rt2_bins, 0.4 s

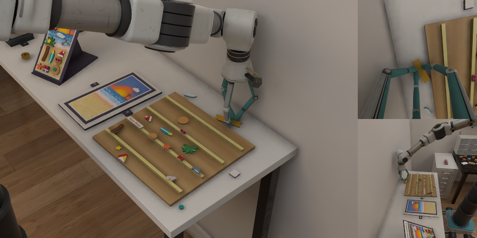R 686 -127 14, 0 0 -100, -83 55 -1, 10, tips 0 -9 199, 17 10 198, -6 -1 199. Base. Camera -70 -912 925, 45 62 -65, 81 -59 0

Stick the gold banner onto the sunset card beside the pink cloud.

0 127 131 142 128 128 127 255 128 127 129 130 130 129 126 129 130 128 128 128
